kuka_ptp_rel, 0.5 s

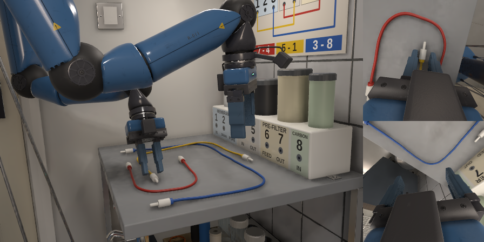R joints -2 15 99 0 -110 -136, 531 -200 142, 6 0 -100, 67 74 4, 94. L joints -31 -5 98 24 -78 -60, 361 -56 27, 0 -47 -88, -100 -2 1, 26. Torso joints 747. Camera 199 -763 277, 32 93 -18, 94 -33 -4

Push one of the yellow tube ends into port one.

R: PTP_REL {A1 0.01, A2 0.06, A3 -0.13, A4 0.01, A5 0.04, A6 -0.01}
L: PTP_REL {A1 -0.25, A2 0.34, A3 -1.96, A4 -0.28, A5 1.34, A6 -0.34}
L: GRIP(0.3)
